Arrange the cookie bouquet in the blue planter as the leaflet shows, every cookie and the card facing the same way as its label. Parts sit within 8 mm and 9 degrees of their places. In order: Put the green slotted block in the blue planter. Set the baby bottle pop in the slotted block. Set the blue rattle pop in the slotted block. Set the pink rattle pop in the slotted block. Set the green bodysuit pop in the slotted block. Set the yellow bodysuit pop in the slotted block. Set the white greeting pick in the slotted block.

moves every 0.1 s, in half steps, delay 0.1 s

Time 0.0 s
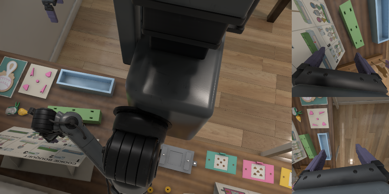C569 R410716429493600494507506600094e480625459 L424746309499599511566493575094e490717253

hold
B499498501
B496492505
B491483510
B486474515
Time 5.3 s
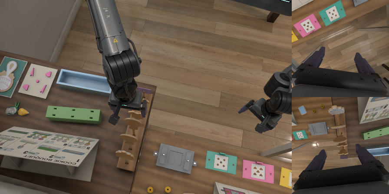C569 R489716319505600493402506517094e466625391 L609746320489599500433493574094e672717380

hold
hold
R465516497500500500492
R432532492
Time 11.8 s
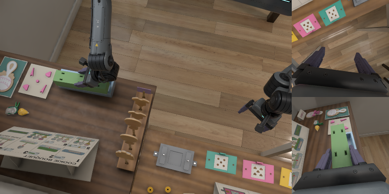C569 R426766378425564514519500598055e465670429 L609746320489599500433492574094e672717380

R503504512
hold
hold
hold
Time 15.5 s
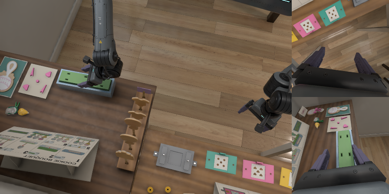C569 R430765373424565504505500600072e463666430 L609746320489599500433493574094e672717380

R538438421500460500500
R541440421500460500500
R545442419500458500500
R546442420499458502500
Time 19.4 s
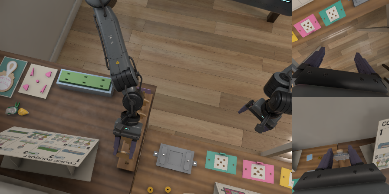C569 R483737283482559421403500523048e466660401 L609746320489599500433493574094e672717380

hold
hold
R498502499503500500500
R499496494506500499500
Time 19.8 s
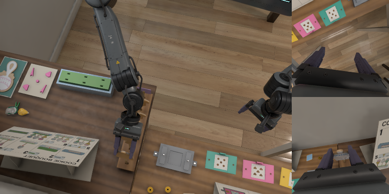C569 R483737283482559422403500523047e466660400 L609746320489599500433493574094e672717380

R499474492506500499500e497480490
R497450490506500499500
R496436495
R493434500
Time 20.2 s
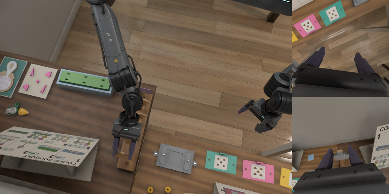C569 R482727281482562424403500523047e465654400 L609746320489599500433493574094e672717380

R469454522
R441474543
R427490566
R427494576
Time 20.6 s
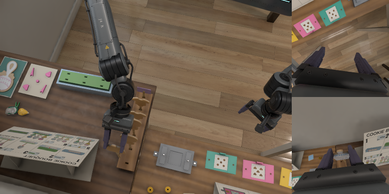C569 R471720290482563424403500523047e460649411 L609746320489599500433493574094e672717380

R431498584
R436498587501498498500
R441498591
R445496591
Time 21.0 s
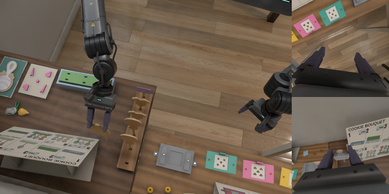C569 R457720309483563424402501522047e458644431 L609746320489599500433492574094e672717380

R450496595502498501500
R453494597
R456496597
R458496598
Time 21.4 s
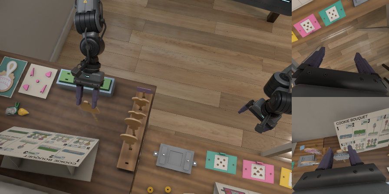C569 R447719331483564425402500521047e460638450 L609746320489599500433492574094e672717380

R459494599500498500500
R459492599e527470575
R458492598e529474569
R459494596e531474562
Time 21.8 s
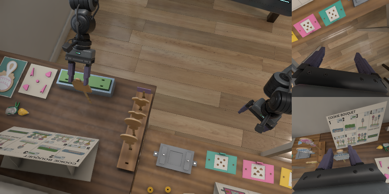C569 R437717353484564425402500521047e465631466 L609746320489599500433493574094e672717380

R457494595501498498500
R458498588
R468500561
R481502533
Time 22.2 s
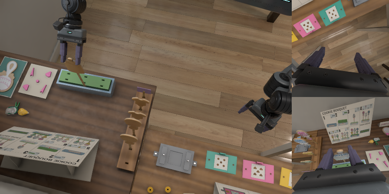C569 R429716371485564425402501519047e471626475 L609746320489599500433492574094e672717380

R489504515
R495502506
R499502502
hold
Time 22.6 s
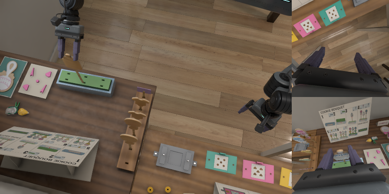C569 R428717373485564425402500520047e471625476 L609746320489599500433493574094e672716380

hold
hold
R502506507
R503514512
R502516511
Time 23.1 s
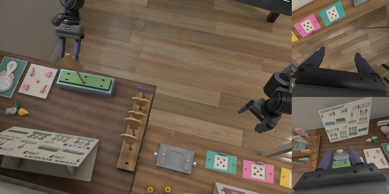C569 R428719374485564425402500520047e471625476 L609746320489599500433493574094e672716380

R500514503500500503500
R500514500
R500512500500500500500
hold
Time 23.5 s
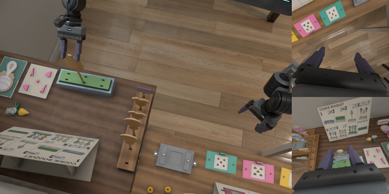C569 R428722375485564425402500520047e470626475 L609746320489599500433493574094e672716380

hold
hold
R500518500
R500534500
R500538500
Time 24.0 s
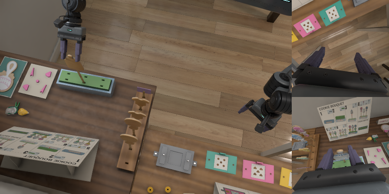C569 R428724375485564425402500520047e469628473 L609746320489599500433493574094e672717380

R500534503
R502526501
R500518500
hold
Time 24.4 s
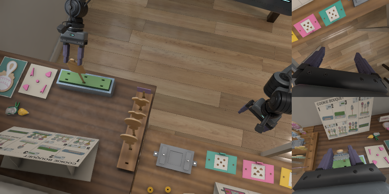C569 R428731375485564425402500520047e467630469 L609746320489599500433493574094e672716380

hold
hold
R499502502500500500513
hold
R500502500
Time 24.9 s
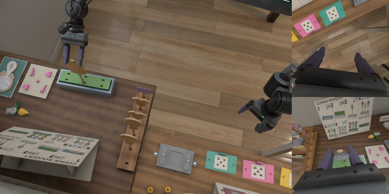C569 R428731375485564424402500520047e467630469 L609746320489599500433493574094e672716380

hold
hold
hold
R500496503
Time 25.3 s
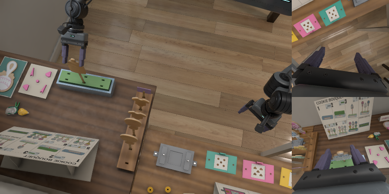C569 R428732375485564425402500520060e467630469 L609746320489599500433493574094e672716380

R504486515
R506476529e519484531
R508468540e528480543
R512460538500500500530
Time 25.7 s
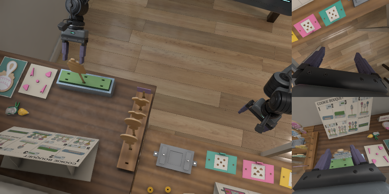C569 R429728379485564425402500520060e471627475 L609746320489599500433493574094e672717380

R531458508
R553462472
R566474444497500500500
R571486433
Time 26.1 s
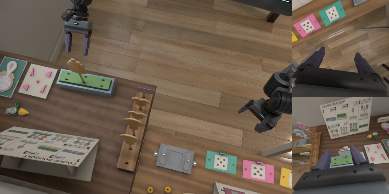C569 R437719378484564425402499520074e474623479 L609746320489599500433493574094e672717380

R572500429
R570512428497502500500e473530465
R570522428
R569528429
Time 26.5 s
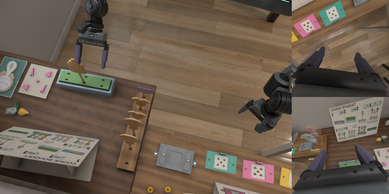C569 R453720363484562424402500521090e468628472 L609746320489599500433493574094e672717380

R570532432498502499500
R570534432497502500500
R569536434
R570538435497500500500
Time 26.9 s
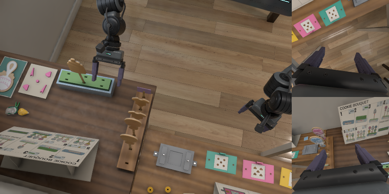C569 R469728347483561423402500522090e461638456 L609746320489599500433493574094e672717380

R572536436497502500500
R572532436e489550407
R571526438e496546408
R563520442497500500500
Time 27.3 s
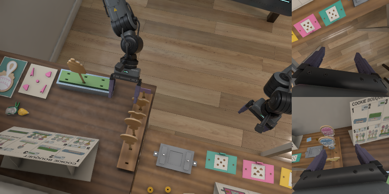C569 R484735333482560422403500522090e459649436 L609746320490599500433493574094e672717380

R544516460
R524508478
R507502490
R502502497
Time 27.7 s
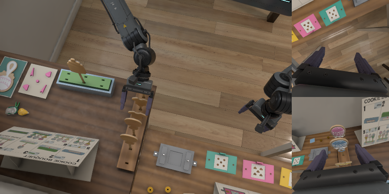C569 R492738326482559422403500523090e459653428 L609746320490599500433493574094e672717380

hold
hold
hold
R495514476
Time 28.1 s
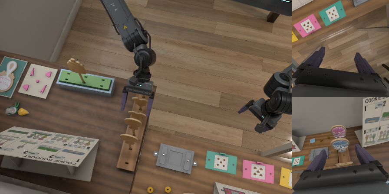C569 R493738325482560422403500523090e459654427 L609746320489599500433493574094e672717380

R490530456
R493532452500498500500
R492526464
R494516481
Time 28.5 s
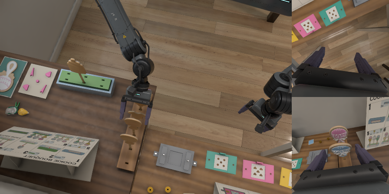C569 R491744316483559422402500522090e461658420 L609746320489599500433493574094e672717380

hold
hold
R499500502500500500472
hold
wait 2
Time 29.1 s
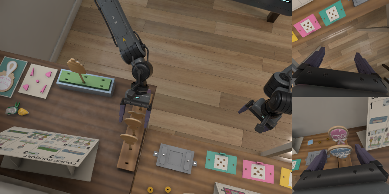C569 R491745315483560422402500522090e461658419 L609746320489599500433493574094e672717380

hold
hold
hold
hold
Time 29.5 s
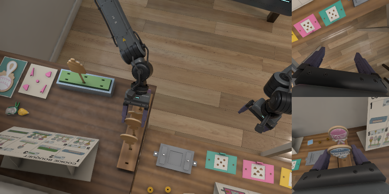C569 R491745315483560422402500522067e461658419 L609746320489599500433493574094e672717380

hold
R500500500500500500492
hold
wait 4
R500480493503500500500
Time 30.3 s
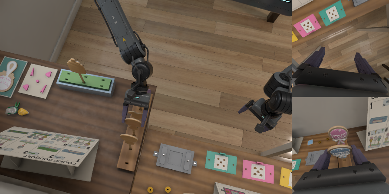C569 R491745315483560422402500522067e461658419 L609746320489599500433493574094e672717380

R498458489508500499500
R495438489
R491434498
R471454523503500500500
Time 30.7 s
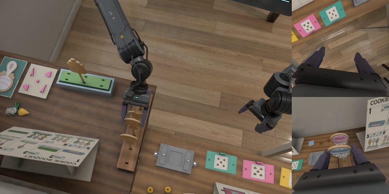C569 R490735314483562424402500522067e459652422 L609746320489599500433493574094e672717380

R443478547
R423492560
R415496564
R412494562500498500500
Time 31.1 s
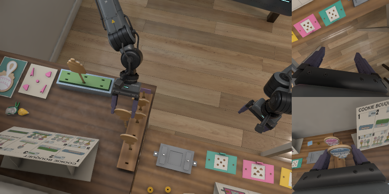C569 R477730324483563424402500522067e458645438 L609746320489599500433492574094e672717380

R411492561
R409490560
R410488558
R409486557
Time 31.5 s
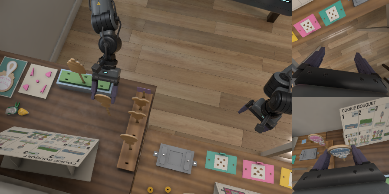C569 R457728337484563424402500521067e460638453 L609746320489599500433493574094e672717380

R410486558503498500500
R410486558
R410486558e514488538 Le499500502
R412486559
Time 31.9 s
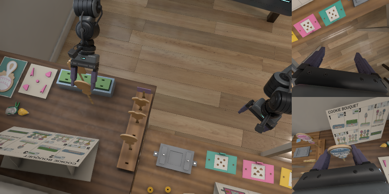C569 R437725350485564425402500520067e463634462 L609746320489599500433493574094e672717380

R412486562
R414488566
R419490567
R428498571
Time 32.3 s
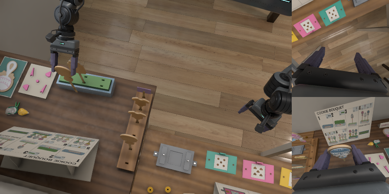C569 R418722364485564425402500520067e465632466 L609746320489599500433493574094e672717380

R440506572
R461512556
R481514533
R493510512
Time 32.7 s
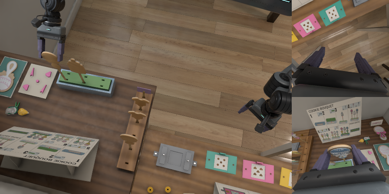C569 R407724378485564425402500520067e466631467 L609746320489599500433493574094e672717380

R498506503
hold
R500500500
hold
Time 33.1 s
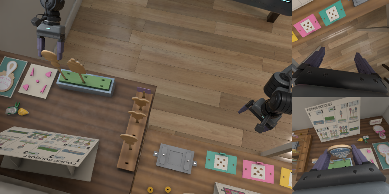C569 R406725379485564425402500520067e466631467 L609746320489599500433493574094e672717380

hold
R501508506500498500500
R503516510
R504518508
R502514501
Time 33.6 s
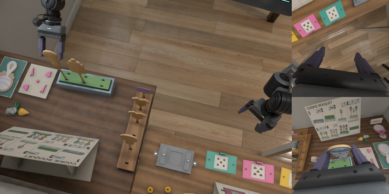C569 R407727380485564425402500519067e465632466 L609746320489599500433493574094e672717380

R500512500
R500512500
hold
hold
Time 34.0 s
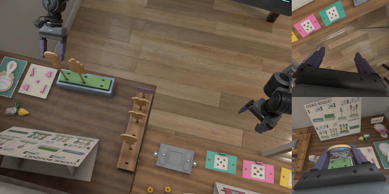C569 R407730380485564425402500519067e465633465 L609746320489599500433493574094e672717380

R500500500
hold
R500504500
R500518500
R500532500
R500538500
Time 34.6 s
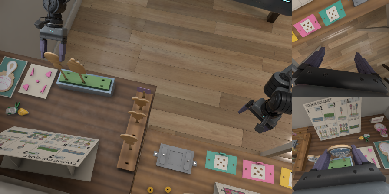C569 R407733380485564425402500519067e464634462 L609746320489599500433493574094e672717380

R500534500
R499526502
R500518500
hold
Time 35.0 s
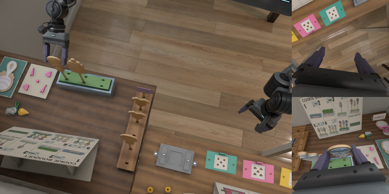C569 R407739380485564425402500519067e462637458 L609746320489599500433493574094e672717380

R500502500
hold
hold
R502502501500500500510
R502502501500500500509
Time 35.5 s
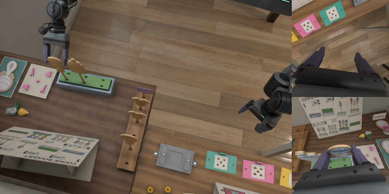C569 R407740380485564425402500519067e462637458 L609746320489599500433493574094e672717380

hold
hold
R498498499
hold
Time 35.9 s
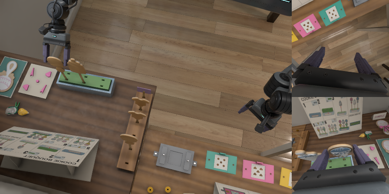C569 R407740380485564425402500519076e462637458 L609746320489599500433493574094e672717380

hold
hold
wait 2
R504488515
R506474529
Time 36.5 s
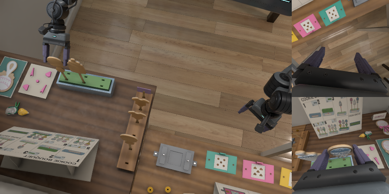C569 R407739381485564425402500519076e462636459 L609746320489599500433493574094e672717380

R506466542e522476551
R512458541500500500514
R527444520
R540432492
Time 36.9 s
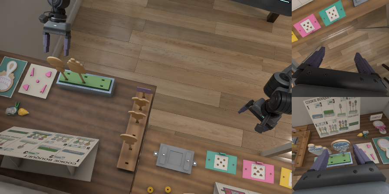C569 R411729389485564425402500520076e468630471 L609746320489599500433493574094e672717380

R552428463
R559430447
R561440433e513488517
R562450426e504498505
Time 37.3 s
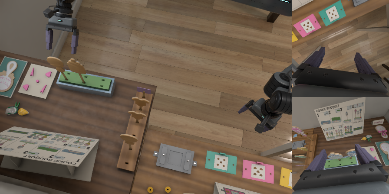C569 R423714378485564425402499520090e473624478 L609746320489599500433493574094e672717380

R564460420e494504491
R563472417e487510483
R566482414
R565490411
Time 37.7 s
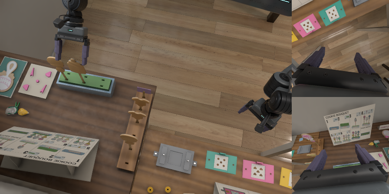C569 R437708360485564425402499519090e470626474 L609746320489599500433493574094e672717380

R567502413
R567510415
R566520417497500500500
R568528418
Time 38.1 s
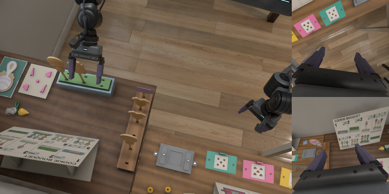C569 R450709343485564425402500519090e465630466 L609746320489599500433493574094e672717380

R568536424497502500500
R569540426
R570548432497502500500
R571552438
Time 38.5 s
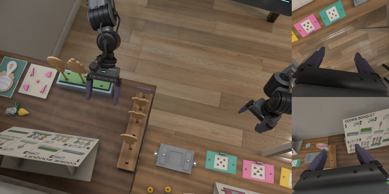C569 R467719324484562423402500521090e459641444 L609746320489599500433493574094e672717380

R573558444497502500500e496546418
R572560449e503550418
R572558453496500502500e510552423
R566558464497500500500
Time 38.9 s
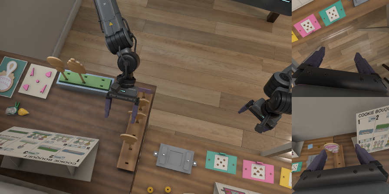C569 R483732313483560422402500521090e459653426 L609746320490599500433493574094e672717380

R545542476
R521524485
R505510494
hold
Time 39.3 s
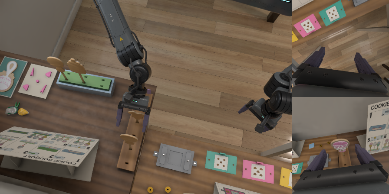C569 R489738309483560422402500522090e461658420 L609746320489599500433493574094e672717380

R500500500
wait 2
R494516478
R488532459
R490532456
